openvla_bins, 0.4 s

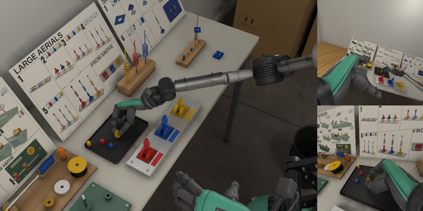R -140 84 1309, -37 92 14, -85 -39 34, 1, tips 15 34 124, 16 57 125, 6 44 67, -9 40 59, -21 40 53. L 101 159 801, -4 -25 97, 98 15 8, 96, tips 15 12 123, 21 -106 124, 4 -106 125, -13 -107 122, -28 -104 102. Base. Camera 1081, 0 -65 -76

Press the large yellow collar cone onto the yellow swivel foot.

159 102 126 128 129 129 0 128 128 128 128 128 128 128 128 126 127 129 127 128 129 127 128 128 128 128 128 128 255 128 128 128 128 128 128 128 128 128 128 128 128 128 128 128 128 128 128
